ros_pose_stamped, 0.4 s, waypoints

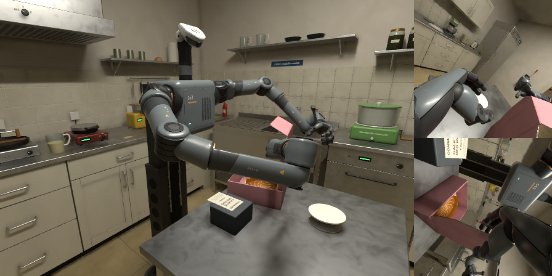R 526 -21 246, 7 94 -34, -100 7 0, 41, tips 17 18 124, 26 76 125, 6 76 125, -15 76 121. L 578 297 258, -31 -92 -26, -95 31 1, 48, tips 17 -14 124, 26 -79 125, 6 -79 125, -15 -79 121. Base. Camera 727 -779 512, -56 78 -26, 81 58 -1
right_pose: {position: {x: 0.5263, y: -0.0209, z: 0.2459}, orientation: {x: -0.558, y: 0.601, z: 0.389, w: 0.420}}
right_gripper: {position: 0.0415}
right_thumb: {thumb_x: 0.0171, thumb_y: 0.0177, thumb_z: 0.1237}
right_index: {index_x: 0.0262, index_y: 0.0756, index_z: 0.1245}
right_middle: {middle_x: 0.0056, middle_y: 0.0758, middle_z: 0.1249}
right_ring: {ring_x: -0.0152, ring_y: 0.0760, ring_z: 0.1213}
left_pose: {position: {x: 0.5783, y: 0.2971, z: 0.2576}, orientation: {x: 0.467, y: -0.642, z: 0.353, w: 0.494}}
left_gripper: {position: 0.0478}
left_thumb: {thumb_x: 0.0168, thumb_y: -0.0145, thumb_z: 0.1236}
left_index: {index_x: 0.0264, index_y: -0.0786, index_z: 0.1251}
left_middle: {middle_x: 0.0056, middle_y: -0.0789, middle_z: 0.1248}
left_ring: {ring_x: -0.0155, ring_y: -0.0794, ring_z: 0.1212}
base: {forward: 0.0000, left: 0.0000, turn_left: 0.000}

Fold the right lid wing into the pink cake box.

right_pose: {position: {x: 0.5242, y: -0.0129, z: 0.2430}, orientation: {x: -0.558, y: 0.601, z: 0.389, w: 0.420}}
right_gripper: {position: 0.0254}
right_thumb: {thumb_x: 0.0171, thumb_y: 0.0263, thumb_z: 0.1237}
right_index: {index_x: 0.0259, index_y: 0.0686, index_z: 0.1245}
right_middle: {middle_x: 0.0056, middle_y: 0.0659, middle_z: 0.1249}
right_ring: {ring_x: -0.0138, ring_y: 0.0664, ring_z: 0.1213}
left_pose: {position: {x: 0.5783, y: 0.2957, z: 0.2574}, orientation: {x: 0.467, y: -0.643, z: 0.353, w: 0.494}}
left_gripper: {position: 0.0474}
left_thumb: {thumb_x: 0.0164, thumb_y: -0.0144, thumb_z: 0.1236}
left_middle: {middle_x: 0.0056, middle_y: -0.0790, middle_z: 0.1247}
left_ring: {ring_x: -0.0157, ring_y: -0.0794, ring_z: 0.1211}
